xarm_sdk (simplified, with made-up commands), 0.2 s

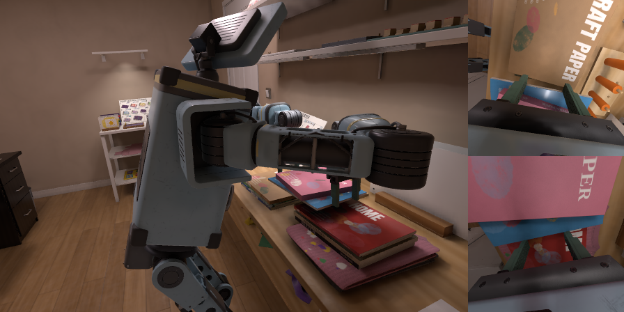R 422 -215 133, 0 -6 -100, 99 11 0, 70. L 390 78 132, -1 5 -100, 99 11 0, 71. Base. Camera -109 -809 535, 28 91 -31, 95 -32 -7
right.set_servo_cartesian([422.0, -214.6, 133.0, -179.9, 3.4, 96.2])
right.set_gripper_position(538)
left.set_servo_cartesian([390.5, 77.7, 131.9, -179.9, -3.0, 96.1])
left.set_gripper_position(545)
base.move(0.0, 0.0, 0.0)

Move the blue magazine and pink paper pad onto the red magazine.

right.set_servo_cartesian([422.5, -258.1, 134.8, -179.9, 1.4, 95.7])
right.set_gripper_position(540)
left.set_servo_cartesian([395.9, 14.2, 134.9, -180.6, -0.6, 94.8])
left.set_gripper_position(544)
